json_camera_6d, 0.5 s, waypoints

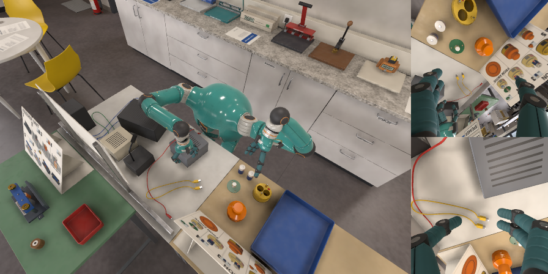R -102 111 1062, 1 62 79, 85 -42 32, 59, tips 0 -39 137, 12 38 139, -12 38 138. L 205 110 887, -32 80 50, 3 54 -84, 126, tips 0 75 145, 12 -74 147, -12 -74 147. Base. Camera 1931, 3 -59 -81
{"right": {"position": [-0.102, 0.111, 1.062], "rotation": [-0.531, -0.665, 0.525, 0.847, -0.421, 0.324], "gripper": 0.059, "thumb": [0.000, -0.039, 0.137], "index": [0.012, 0.038, 0.139], "middle": [-0.012, 0.038, 0.138]}, "left": {"position": [0.205, 0.110, 0.887], "rotation": [0.946, 0.254, 0.201, 0.033, 0.540, -0.841], "gripper": 0.126, "thumb": [0.000, 0.075, 0.145], "index": [0.012, -0.074, 0.147], "middle": [-0.012, -0.074, 0.147]}, "base": [0.000, 0.000, 0.000]}

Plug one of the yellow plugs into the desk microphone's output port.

{"right": {"position": [-0.051, 0.185, 1.047], "rotation": [-0.920, -0.251, 0.301, 0.383, -0.736, 0.558], "gripper": 0.060, "thumb": [0.000, -0.039, 0.137], "index": [0.012, 0.038, 0.139], "middle": [-0.012, 0.038, 0.138]}, "left": {"position": [0.205, 0.111, 0.888], "rotation": [0.946, 0.254, 0.201, 0.033, 0.540, -0.841], "gripper": 0.126, "thumb": [0.000, 0.075, 0.145], "index": [0.012, -0.074, 0.147], "middle": [-0.012, -0.074, 0.147]}, "base": [0.000, 0.000, 0.000]}
